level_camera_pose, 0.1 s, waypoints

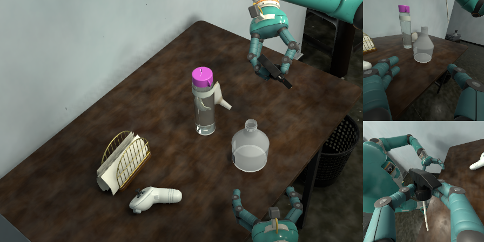R 148 709 779, 1 42 -91, -88 43 19, 24, tips 0 -24 145, 12 13 146, -12 21 146. L 111 879 563, -7 21 98, 100 -1 7, 100, tips 0 59 145, 12 -58 146, -12 -58 146. Camera 963, -6 74 67, 100 8 0
R537677445501542409412543519024t500500500i500500500m500500500 L528720391493521598600499507100t500500500i500500500m500500500

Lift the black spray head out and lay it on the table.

R542683449506555417422555530009t500510497i500494498m500494499 L528720391493522597600499507100i500499500
